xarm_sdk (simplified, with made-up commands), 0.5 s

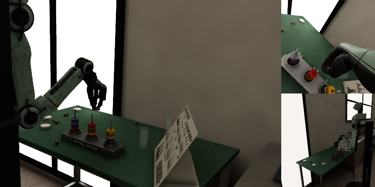R 471 -169 226, 2 -3 -100, 99 -13 2, 4, tips 19 43 148, 31 63 151, 7 68 150, -14 51 67. Base. Camera -935 -815 660, 94 27 -23, 29 -96 5
arm.set_servo_cartesian([470.9, -169.4, 225.8, 178.6, 1.5, 82.7])
arm.set_gripper_position(29)
arm.move_thumb(19.1, 42.5, 148.3)
arm.move_index(30.8, 63.2, 150.5)
arm.move_middle(7.3, 67.8, 149.6)
arm.move_ring(-14.1, 51.5, 67.2)
base.move(0.0, 0.0, 0.0)

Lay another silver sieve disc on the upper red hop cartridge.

arm.set_servo_cartesian([460.4, -153.8, 213.1, 178.7, 0.7, 84.6])
arm.set_gripper_position(0)
arm.move_thumb(20.3, 53.2, 145.0)
arm.move_index(29.1, 56.8, 148.2)
arm.move_middle(7.2, 62.5, 147.4)
arm.move_ring(-14.2, 51.5, 67.2)
base.move(-0.1, 0.0, 0.0)
